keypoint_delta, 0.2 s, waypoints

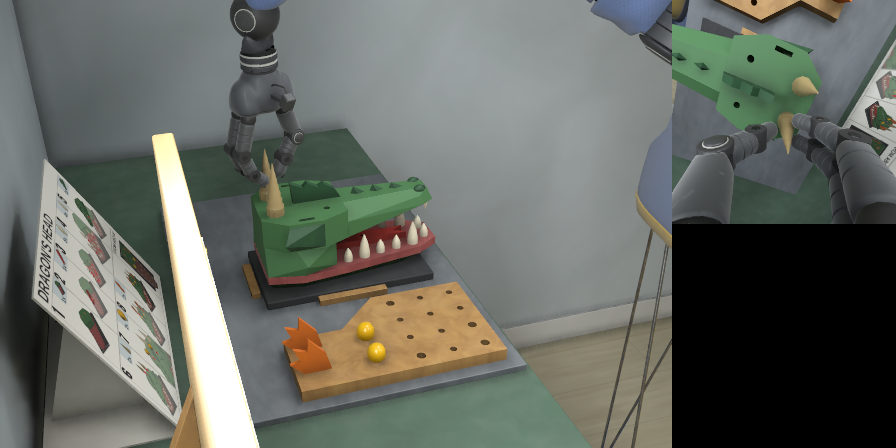R -134 593 1254, 0 100 0, -82 0 -57, 17, tips 0 -20 177, 15 20 178, -15 20 178. Base. Camera 809, -2 49 87, 100 3 0

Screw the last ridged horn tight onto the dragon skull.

R499500501493499516508499485t500496500i500503500m500502500 B500500500
